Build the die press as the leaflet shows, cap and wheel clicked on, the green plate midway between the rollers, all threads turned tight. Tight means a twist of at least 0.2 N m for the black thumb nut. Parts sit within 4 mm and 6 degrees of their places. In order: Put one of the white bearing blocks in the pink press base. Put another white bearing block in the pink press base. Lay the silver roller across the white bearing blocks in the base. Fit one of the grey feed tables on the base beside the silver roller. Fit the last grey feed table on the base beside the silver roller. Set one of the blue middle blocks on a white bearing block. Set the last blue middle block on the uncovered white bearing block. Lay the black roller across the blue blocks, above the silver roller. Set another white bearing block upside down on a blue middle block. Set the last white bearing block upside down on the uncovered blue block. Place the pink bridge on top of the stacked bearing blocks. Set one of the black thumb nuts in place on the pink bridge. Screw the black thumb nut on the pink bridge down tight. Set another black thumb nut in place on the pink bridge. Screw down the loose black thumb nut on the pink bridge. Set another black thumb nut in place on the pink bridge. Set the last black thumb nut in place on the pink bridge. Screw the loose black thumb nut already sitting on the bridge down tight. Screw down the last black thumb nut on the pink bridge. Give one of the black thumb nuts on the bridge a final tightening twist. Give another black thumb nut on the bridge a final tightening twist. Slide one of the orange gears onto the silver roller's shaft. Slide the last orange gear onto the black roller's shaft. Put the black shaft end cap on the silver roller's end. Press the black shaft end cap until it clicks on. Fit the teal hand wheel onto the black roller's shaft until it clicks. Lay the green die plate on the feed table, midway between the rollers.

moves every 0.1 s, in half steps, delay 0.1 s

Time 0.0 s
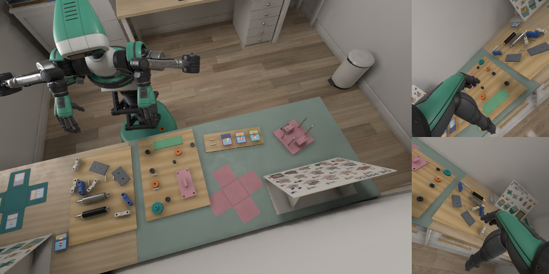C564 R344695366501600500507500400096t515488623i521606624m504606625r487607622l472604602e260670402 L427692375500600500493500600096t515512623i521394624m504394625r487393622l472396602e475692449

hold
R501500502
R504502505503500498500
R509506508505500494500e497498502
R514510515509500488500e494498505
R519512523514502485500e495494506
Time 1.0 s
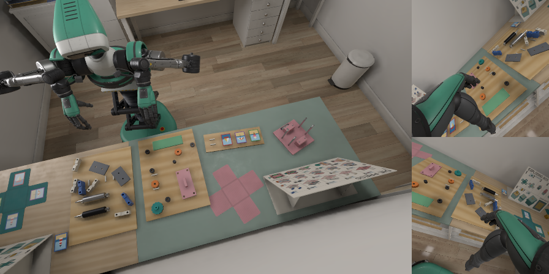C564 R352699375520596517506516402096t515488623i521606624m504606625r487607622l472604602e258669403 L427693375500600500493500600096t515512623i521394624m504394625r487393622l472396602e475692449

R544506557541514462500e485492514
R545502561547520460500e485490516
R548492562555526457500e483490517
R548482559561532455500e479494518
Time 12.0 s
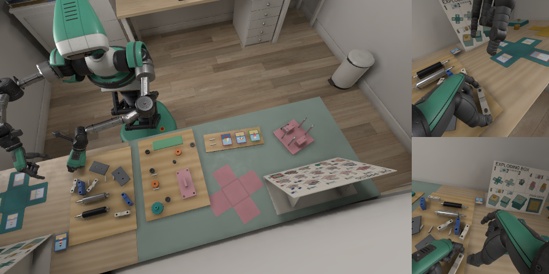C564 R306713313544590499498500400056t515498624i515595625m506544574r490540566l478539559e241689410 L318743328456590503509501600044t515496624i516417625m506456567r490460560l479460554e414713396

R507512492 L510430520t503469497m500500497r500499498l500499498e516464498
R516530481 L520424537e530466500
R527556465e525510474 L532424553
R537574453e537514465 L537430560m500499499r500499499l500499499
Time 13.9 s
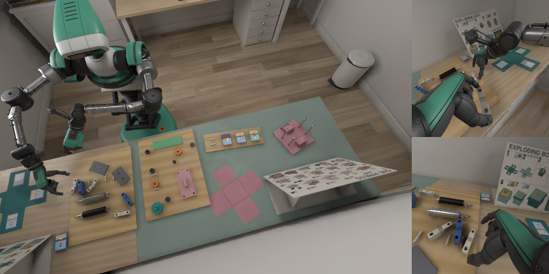C564 R317735299544590499498500400056t515498624i515595625m506544574r490540566l478539559e254695398 L327718344456590503509501600045t515496624i516417625m506455562r490458556l478458551e426702397

hold
R501500502
R506512501
R513526500498500501500
R520538500
R523544501
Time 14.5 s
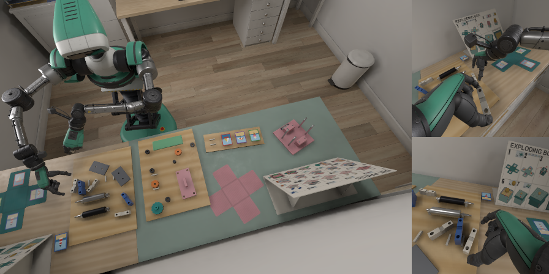C564 R318738299544590499498500400056t515498624i515595625m506544574r490540566l478539559e254696398 L327718344456590503509501600045t515496624i516417625m506455562r490458556l478458551e426702397

R517536500 Lt504469497r500499499
R510522500t500504500i500496500
R506508501t500506500i500493500
R501504502t500506500
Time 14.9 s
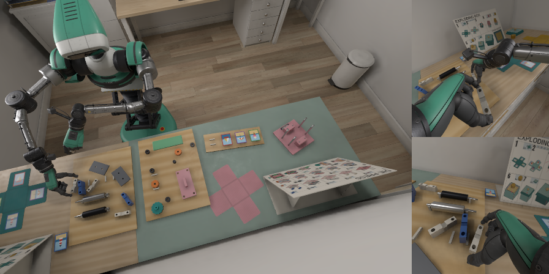C564 R322745299544590499498499400055t515499624i516594625m506544574r490540566l478539559e256699397 L327718343456590503509501600045t517496625i516417625m506455562r490457556l478458551e426702397

Rt500506500i499493500
R500500500t500506500i500493500
Rt500502500i500498500 Lt501468497
Rt501512500i501489500m500500499r500500499
Rt501523499i501478499m500500497r500500497l501500497
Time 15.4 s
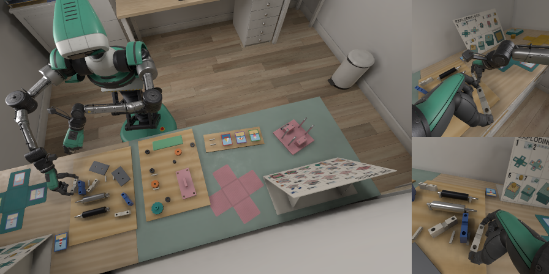C564 R322746299544590499498499400045t515505624i515587625m506544574r490540566l478539559e257699397 L327718344456590503509501600045t517496625i516417625m506455562r490457556l478458551e426702397

Rt501532497i502469496
Rt501531496m500500497r500500497
Rt502531496i503469495m500500497r500500497l501501498
Rm500500497l501501498
Rm500500497r500500497l500501498
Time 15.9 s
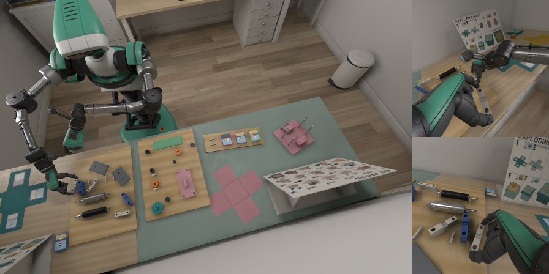C564 R322746299544590499498499400043t515507624i515585625m506544570r490540562l479540556e257699397 L327718344456590503509501600045t517496625i516417625m506455562r490457556l478458551e426702397

L503498500
R500494500m500500497r500501497l500500498 L515498494t500469496
R500486500 L533496483
R501470502m500500497r500501497l500501498e498482501 L559492472500498500500
R501456502 L581490462
